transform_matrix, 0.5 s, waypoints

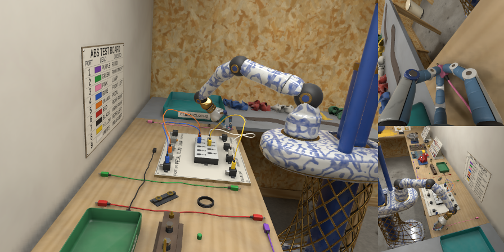R 320 -394 17, -73 -12 -67, 66 11 -74, 9, tips 0 -9 144, 13 5 146, -13 5 146. Base. Camera 524 1164 516, 2 -95 -31, -100 -5 8
matrix: -0.161 0.661 -0.733 0.320 0.987 0.106 -0.120 -0.394 -0.002 -0.743 -0.669 0.017; gripper: 0.009; thumb: 0.000 -0.009 0.144; index: 0.013 0.005 0.146; middle: -0.013 0.005 0.146
base: 0.000 0.000 0.000

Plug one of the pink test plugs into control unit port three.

matrix: -0.159 0.660 -0.734 0.320 0.987 0.106 -0.119 -0.394 -0.001 -0.744 -0.668 0.023; gripper: 0.013; thumb: 0.000 0.008 0.134; index: -0.016 -0.008 0.125; middle: 0.016 -0.008 0.125
